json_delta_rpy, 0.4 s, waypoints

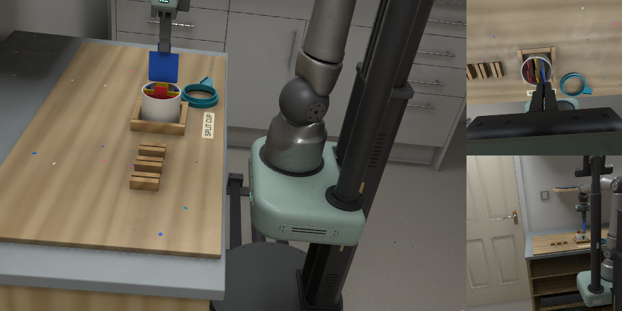R 362 75 178, 0 0 -100, 1 -100 0, 2. Camera 267 1041 569, -6 -83 -55, -99 0 12

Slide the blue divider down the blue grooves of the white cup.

{"arm": {"position": {"x": -0.1, "y": -0.3, "z": -25.5}, "rotation": {"roll": 0.0, "pitch": 0.0, "yaw": 0.1}, "grip": 0.00}}
